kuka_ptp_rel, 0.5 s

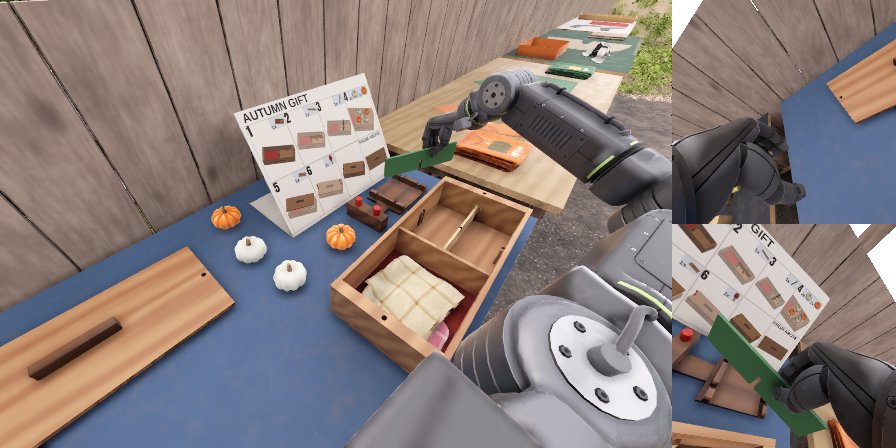R joints 99 102 -86 91 89 -60 -2, 422 -612 165, 10 -3 -99, 98 -18 11, 0, tips 13 35 103, 18 48 105, 3 47 104, -11 45 102, -23 46 92. L joints 87 127 -65 138 86 -74 38, 282 457 192, 0 0 -100, -92 -40 0, 44, tips 13 -11 105, 17 -67 105, 3 -68 105, -11 -68 102, -24 -70 92. Torso joints 610. Base. Head -40 43. Camera 114 -54 486, 56 -47 -68, -64 -76 0

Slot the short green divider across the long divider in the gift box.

R: PTP_REL {A1 0.40, A2 8.46, A3 1.35, A4 16.12, A5 -15.64, A6 -7.01, A7 27.39}
R: SET_thumb({thumb_x -1.3, thumb_y 0.1, thumb_z 0.1})
R: SET_index({index_x -0.4, index_y -1.1, index_z -0.6})
L: PTP_REL {A1 -0.02, A2 0.08, A3 -0.26, A4 0.09, A5 -0.18, A6 0.22, A7 0.04}
L: GRIP(44.6)
SET_torso({t1 1.2})
